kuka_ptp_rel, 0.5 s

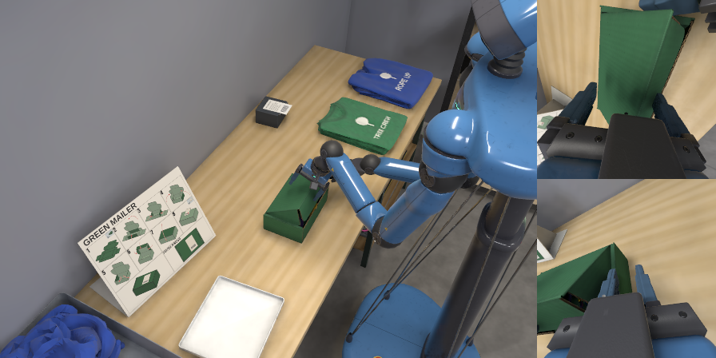R joints -9 -14 102 0 -28 17, 528 -141 870, 85 14 -50, 2 -97 -25, 30. L joints -31 12 102 -12 -95 -61, 517 3 929, 37 1 -93, -93 -1 -37, 94. Torso joints 727. Base. Camera 37 1213 2230, 33 -64 -70, -88 -47 1

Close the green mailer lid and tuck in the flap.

R: GRIP(29.8)
L: PTP_REL {A1 1.42, A2 1.38, A3 -6.71, A4 3.21, A5 1.16, A6 -0.08}
